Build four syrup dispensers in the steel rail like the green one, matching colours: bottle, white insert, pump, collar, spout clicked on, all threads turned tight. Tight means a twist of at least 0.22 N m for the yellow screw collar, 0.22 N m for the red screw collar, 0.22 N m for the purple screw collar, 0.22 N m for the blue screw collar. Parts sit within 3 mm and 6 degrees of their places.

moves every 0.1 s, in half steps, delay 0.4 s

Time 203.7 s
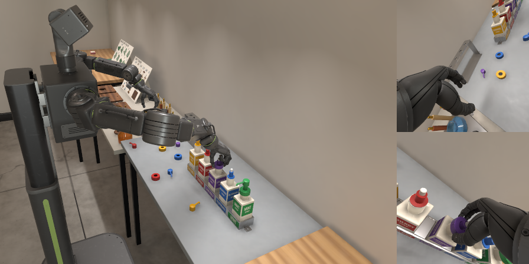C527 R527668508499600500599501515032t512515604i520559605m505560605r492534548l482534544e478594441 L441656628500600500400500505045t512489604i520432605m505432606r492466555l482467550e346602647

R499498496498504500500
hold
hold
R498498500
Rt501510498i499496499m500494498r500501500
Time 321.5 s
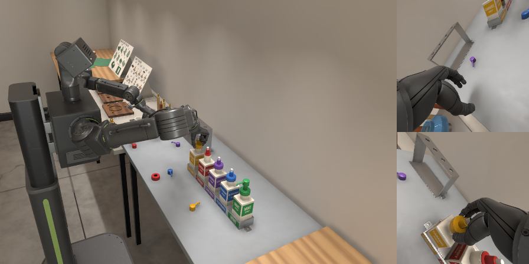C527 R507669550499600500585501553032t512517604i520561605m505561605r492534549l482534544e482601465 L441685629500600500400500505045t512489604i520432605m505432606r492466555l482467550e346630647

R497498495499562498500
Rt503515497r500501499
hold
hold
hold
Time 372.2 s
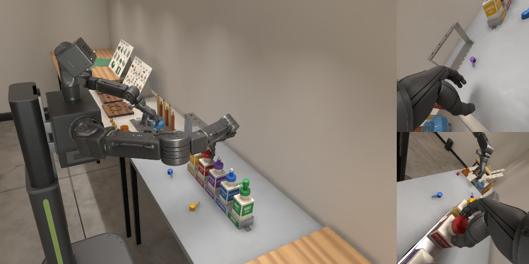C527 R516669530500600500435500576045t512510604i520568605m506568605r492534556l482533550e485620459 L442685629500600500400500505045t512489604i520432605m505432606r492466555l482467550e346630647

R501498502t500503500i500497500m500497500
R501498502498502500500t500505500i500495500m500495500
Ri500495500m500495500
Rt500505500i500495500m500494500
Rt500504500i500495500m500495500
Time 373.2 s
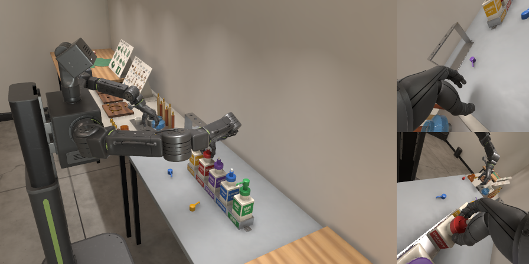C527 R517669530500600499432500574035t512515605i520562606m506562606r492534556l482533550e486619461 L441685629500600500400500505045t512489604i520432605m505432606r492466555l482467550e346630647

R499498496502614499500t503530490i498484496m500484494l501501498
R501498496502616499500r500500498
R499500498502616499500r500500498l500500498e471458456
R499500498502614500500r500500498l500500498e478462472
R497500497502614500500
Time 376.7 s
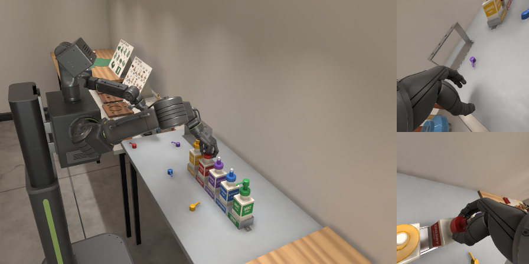C527 R517669529500600499594500466031t512517604i520560605m506561606r491536547l482536543e481596468 L441685629500600500400500505045t512489604i520432605m505432606r492466555l482467550e346630647

R499500498500500500500t500499500i500502500m500502500
R500500498500496500500t500498500i500502500m500502500
R500498498500488500500t500495500i500506500m500506500r500499501l500499501
R500498498500458500500t500494500i500507500r500500503l501498504
R499498498501422502500i500504500r500499504l500499503
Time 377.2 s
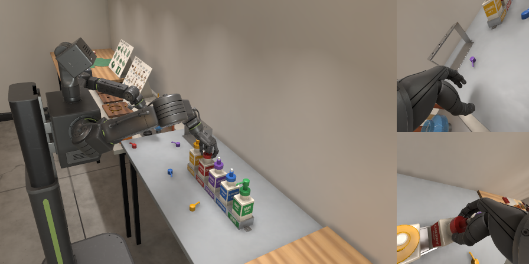C527 R517669529500600499593499464035t513515605i521562605m506563606r491536547l482536543e480594470 L441685629500600500400500505045t512489604i520432605m505432606r492466555l482467550e346630647

R498500500501396502500t500499500l501499505e497554392
R499500498502386500500t500501500i499499500r500498504e497586382
R501500496500384498500e492588393
R503498497502384499500r500499503l500499502
R502498499502382500500l500500501
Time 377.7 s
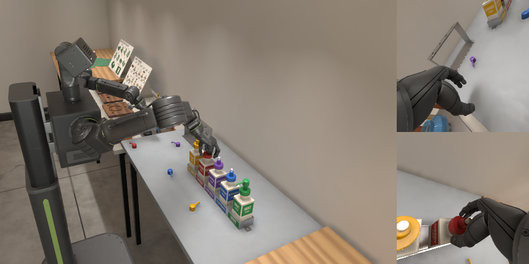C527 R517669529499600499600501493047t513509605i521569605m506569606r491535550l482534546e479597460 L441685629500600500400500505045t512489604i520432605m505432606r492466555l482467550e346630647

R500498502502388500500r500500502l500500501
R501496502502422499500
R502496500504460499500
hold
hold
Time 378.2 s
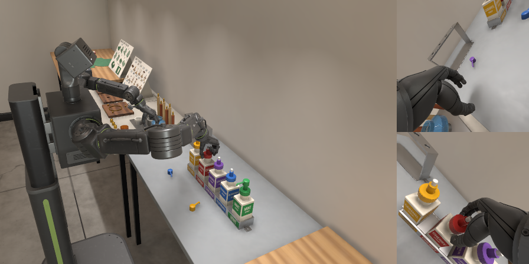C527 R517669529499600498571502571046t513510605i520568605m506569606r491534554l482533550e477610443 L441685629500600500400500505045t512489604i520432605m505432606r492466555l482467550e346630647

R496500499500500500500
R498500500
hold
R496498501
R493496503t500503500i500497500m499496500
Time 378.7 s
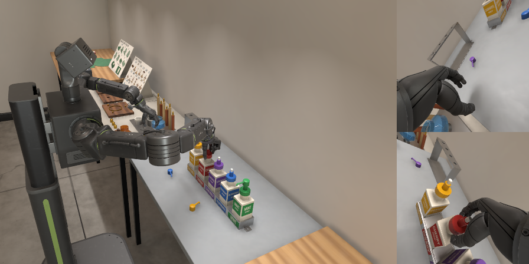C527 R517669530500600500550500587046t513510605i520568605m506569606r491534555l482533550e477611442 L441685629500600500400500505045t512489604i520432605m505432606r492466555l482467550e346630647

R493496503t500505500i500495500m499494500
Ri500495500
Rt500505500i500495500m500494500
Rt500504500i500494500m500494500
R498498500500502500500t500504500i500499500m500494500
R498498500500508500500t500506499i500497499m500497498
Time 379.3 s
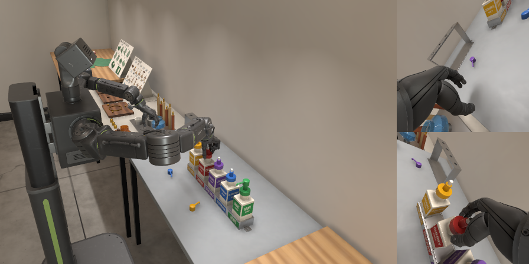C527 R517669530500600500550500587039t513513605i520565606m505565606r491534555l482533550e477611442 L441685629500600500400500505045t512489604i520432605m505432606r492466555l482467550e346630647

R499500498500538500500t501518496i499492498m500492497r500500498l500500498
R499500496500572500500t503529491i499486496m500487494
R497500497500598498500t503530490i498486496m500486494r500500497l501500498e509472531
R499498498500602498500t504530490i498484496m499484494l501501498
R498498500500574498500t505529490i498484496r500500498
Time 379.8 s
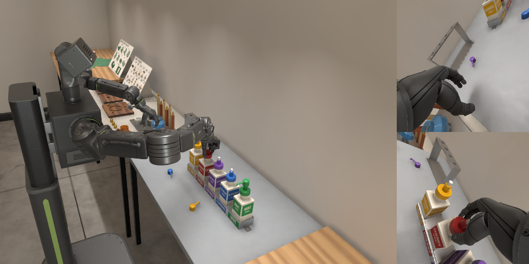C527 R517669530500600499555501583033t512516605i520561605m505561605r491534555l482533550e477611442 L441685629500600500400500505045t512489604i520432605m505432606r492466555l482467550e346630647

Rt507529490r500500498l500500498
R499498498t508529490r500500498l500500498
hold
Rt509529490r500500498l500500498
hold
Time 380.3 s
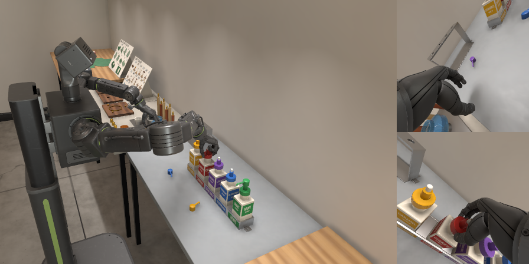C527 R517669530500600499592500539031t509517604i521560605m505561605r492534552l482534547e479607448 L441685629500600500400500505045t512489604i520432605m505432606r492466555l482467550e346630647

hold
R499498498500536500500i497484496r500501498l500501499
R497498497500572500500e515482557
R496500499500598498500e515458584
R496500499500600498500e506440602
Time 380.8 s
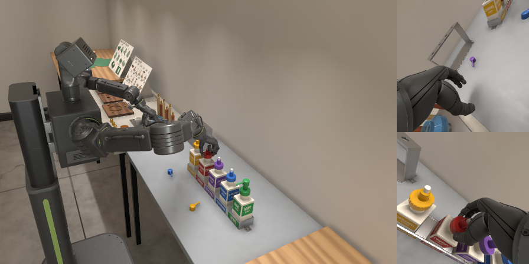C527 R517669530500600499592500538031t511517604i521561605m504560605r492533549l482534544e479607449 L441685629500600500400500505045t512489604i520432605m505432606r492466555l482467550e346630647

R497498497499572498500
Rt511529490r500501499l500500499
hold
Rt515529490m500483494
hold
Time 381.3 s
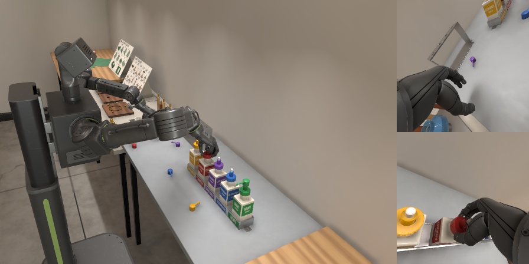C527 R516669530500600500598500482030t507518604i520560605m505561605r492534548l482535543e481599463 L441685629500600500400500505045t512489604i520432605m505432606r492466555l482467550e346630647

Rt512523494i497488497m499487496r500501500e500496508 L499494498
R499500498500504500500t504508499i499496499m499495499r500501500 L496474499
Rt499500500i500501500m499500500r500499500e497486512 L493448504501500496500
Rt499499500i500501500m499501500r500499500e495484513 L478424522499500487500
Rt500498500i500502500m499502500 L461412542499500477500
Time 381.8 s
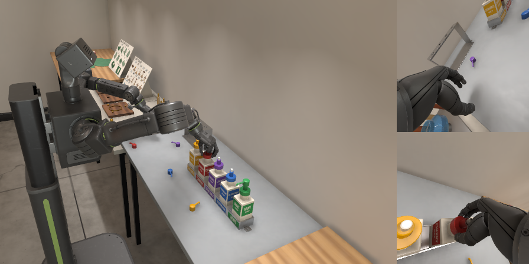C527 R516669530501600499597499477030t508518604i521560605m506561606r492535547l481535542e481598465 L441685629500600500400500505045t512489604i520432605m505432606r492466555l482467550e346630647

Rt500498500i500502500m500503500 L444416561498500467500
R498494500t500497500i500503500m500504500e497492503 L433426573499500461500
R498470500502498500500t503496500i499505500r500499503l500500502e492484498 L430438578498500458500
R495444505502496500500t504497500m500501499l500499502e487474495 L430446580498500456500
R485426527500490500500t505499500i499501500r500499506l501498505e479456511 L432454580498500456500
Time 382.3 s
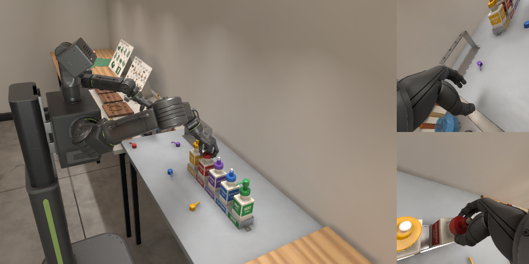C527 R516669530501600499597499475036t507515604i521563605m505564606r492535547l481535542e480595467 L436671635511599499401511505045t512489604i520432605m505432606r492466555l482467550e334628643

R475424554500484500500l501499503e475446537 L432462578500500459500
R462442583500476500500t502501500i500498500e479454561 L441474568501500463500
R453464602500472500500r500500502l500500501e487472573 L452484554499500471500
R448488613500468500500t501501500r500500502l500500501e495490581 L472492530500500482500
R448504615500466500500e498500586 L489496512500500492500
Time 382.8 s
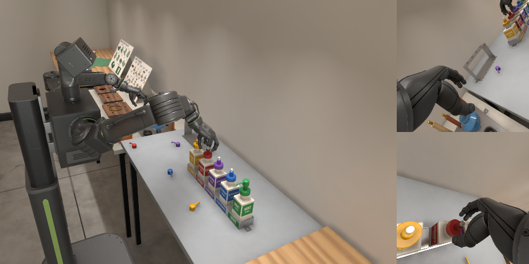C527 R514658534500600500598500480042t511512604i520567605m505566605r492534552l482533547e477588468 L423659652541591498409541504045t512489604i520432605m505432606r492466555l482467550e314628631

R448516613502466500500l500500501e500508588 L498498500
R448526613502466500500r500500501l500500501e500516588
R449534611502466500500l500500501e497524590
R449538611502466500500l500500501e501538589
R449544609502468500500l501500502e500546586
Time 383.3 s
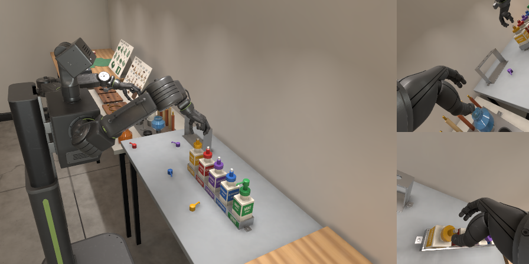C527 R504655558500600499600500503040t512513604i520566605m505566605r492534555l482533548e475585485 L417657659553585498415553504045t512489604i520432605m505432606r492466555l482467550e310633627

R450548607502468500500e496550587
R452556606502470500500
R453560602502470500500
R454568598502470500500e489574580
R457574595502470500500e495596571
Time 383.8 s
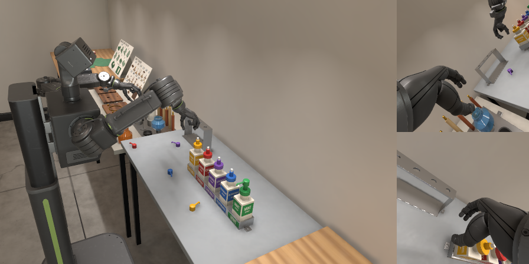C527 R493664582500600499596500527040t512513604i520566605m505566605r492534555l482533550e474592504 L417657659553585498415553504045t512489604i520432605m505432606r492466555l482467550e310633627

R461584587502474499500e498616561
R466590574502478499500e498632551
R475588554502484499500e496622534
R484578531502490500500e494600523
R493552513
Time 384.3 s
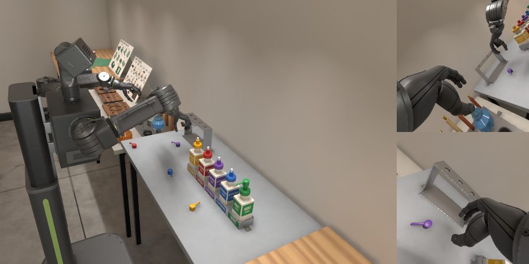C527 R484678603500600499588501547040t512513604i520566605m505566605r492534556l483533550e473609521 L417657659553585498415553504045t512489604i520432605m505432606r492466555l482467550e310633627

hold
hold
hold
hold
hold
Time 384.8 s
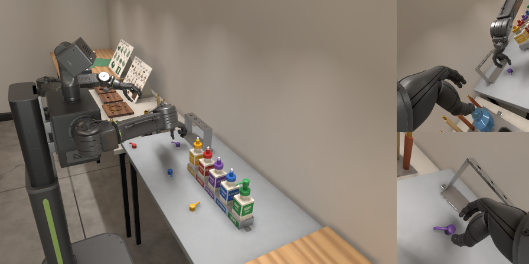C527 R480693611500600499585501553040t512513604i520566605m505566605r492534556l483533550e472627526 L417657659553585498415553504045t512489604i520432605m505432606r492466555l482467550e310633627

hold
R501498496
hold
R501498496
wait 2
R500516498e500522502 Le502500500
R500532500e499546498
R500544500e496558499
R499544498500500498500t500503500i500497500m500498500e494560499
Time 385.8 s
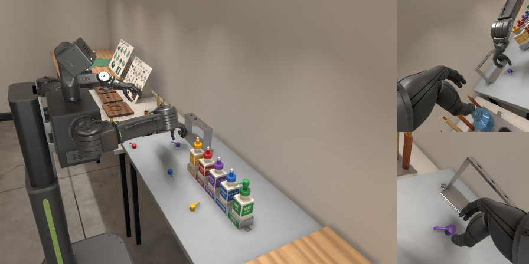C527 R481693611500600499585501553040t512513604i520566605m505566605r492534556l483533550e472627526 L417657659553585497415553504045t512489604i520432605m505432606r492466555l482467550e310633627

R499536498t500505500i500495500m500496500e495546497
R499528496i500495500m500496500e495540497
R499516498t500504500i500495500m500496500e496526499
R500506498502502500500t500503500i500495500m500496500e497522497
Rt500503500i500495500m500496500e499516498
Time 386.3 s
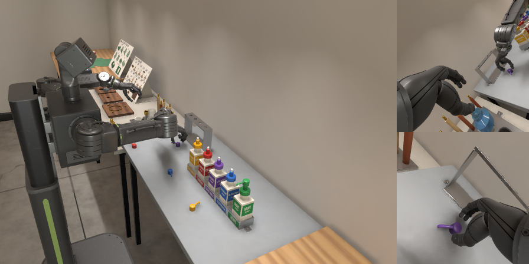C527 R481700611500600499585500553036t512515604i520563605m505564605r492534556l483533550e471637525 L417657659553585497415553504045t512489604i520432605m505432606r492466555l482467550e310633627

R501498496500500500500t500504500i500494500m500496500
R499498498i500494500m500496500e497518497
Rt500504500i500494500m500496500e497518497
Rt500501500m500496500
Rt500499500i499500499m501496500
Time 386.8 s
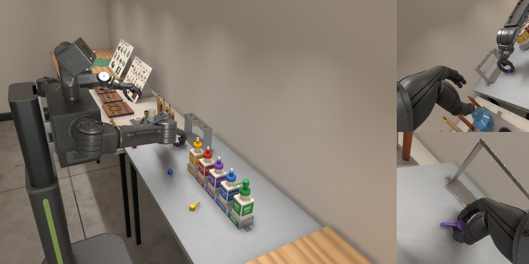C527 R481703611500600500585500553024t513520604i520556605m505558605r492534556l483533550e471641525 L417657659553585498415553504045t512489604i520432605m505432606r492466555l482467550e310633627

Rm501496500
Rm500498500
Rt501507499i500495500r500500499l500500499
R501494496i500495500r500500498l500500498
R501470496m500500499r500500497
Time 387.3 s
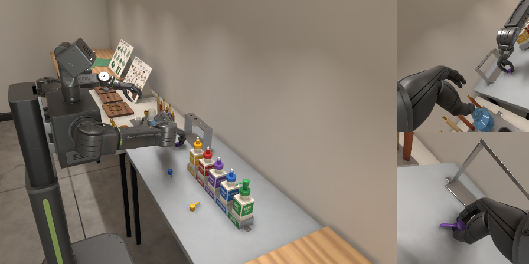C527 R481703611500600499585500553021t512519605i520553605m506553605r492534556l483533550e471644524 L417657659553585498415553504045t512489604i520432605m505432606r492466555l482467550e310633627

R504442493500498500500m500499499l500500498
R514412483502494500500r500500498l500500498e525444479
R526396469500490500500r500501498e536424461
R540392452500486500500e544416447
R549398440500482500500l500500499
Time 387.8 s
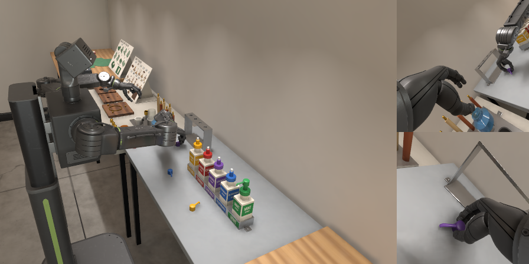C527 R481699611500600500584500554019t513521605i520552606m505553605r492534553l482533548e472642524 L417657659553585497415553504045t512489604i520432605m505432606r492466555l482467550e310633627

R558406428500478500500t500507498r499501499
R564416421500476502500i499495498m500498499l500501499
R566426411500474502500r500501499l500501499
R567434407500474500500t501506499r500500499
R564440402500472500500e524476393
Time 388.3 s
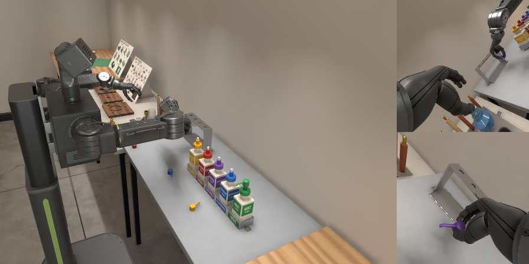C527 R490678602501600500578499562019t512521605i520552606m505553605r492534551l482533546e481627511 L417657659553585497415553504045t512489604i520432605m505432606r492466555l482467550e310634627

R563446398500472500500e517480395
R560450393500470500500e510484396
R559454391500470500500e504494396
R555460388500470500500e498500397
R554464385500470502500e492500404
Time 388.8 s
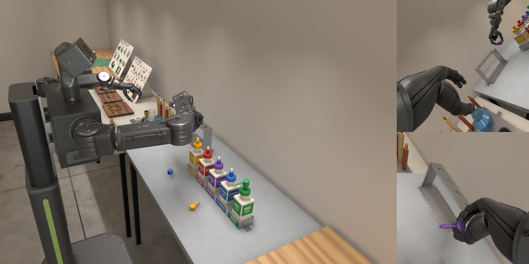C527 R504664582500600500564500577019t512521604i520551605m505553605r492535550l482534545e487621488 L417657659553585497415553504045t512489604i520432605m505432606r492466555l482467550e310633627

R549470382498470501500
R547472380498470500500t502507499m500499500
R542474376500468500500
R538478375500468500500
R533484372500468500500
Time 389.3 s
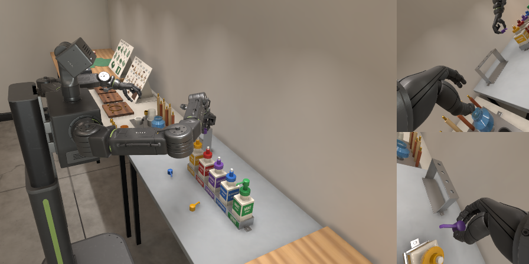C527 R516655559500600500546500589019t512521604i520551605m505553605r492535550l482534545e487621465 L417657659553585497415553504045t512489604i520432605m505432606r492466555l482467550e310634627

R528490373498470500500e472504429
R524496372498470500500
R519502375498470501500
R515514395500474502500
R509524418500480502500
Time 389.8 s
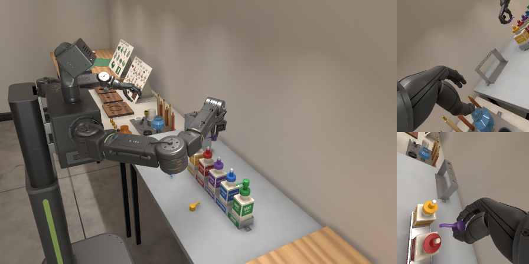C527 R524651532501600501524499597019t513521605i520551605m505553605r492535550l482534545e482623448 L417657659553585497415553504045t512489604i520432605m505432606r492466555l482467550e310634627

R505522452
Rt502505499i499496499
hold
Rm500499500r500500501
Rt501505499
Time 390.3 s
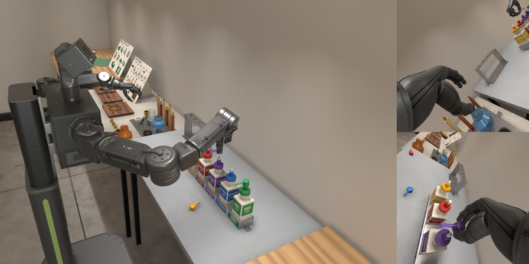C527 R527654511500600501507499600019t513521605i520551605m505553605r492535550l482534545e477626437 L417657659553585498415553504045t512489604i520432605m505432606r492466555l482467550e310634627

hold
hold
hold
R496500499
hold
